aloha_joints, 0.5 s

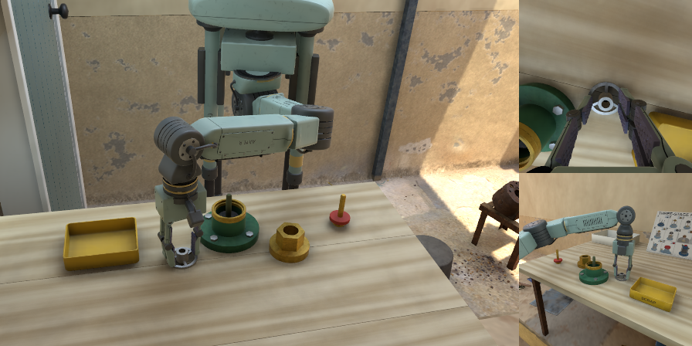R joints -27 106 81 76 76 102 -81, 792 -128 26, 0 0 -100, 49 -87 0, 42. Torso joints 524. Camera 1602 6 728, -84 1 -54, -2 100 5
[-0.476, 1.853, 1.418, 1.329, 1.324, 1.779, -1.412, 0.35, 0.524]

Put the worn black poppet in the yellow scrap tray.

[-0.484, 1.927, 1.373, 1.323, 1.320, 1.805, -1.349, 0.35, 0.525]
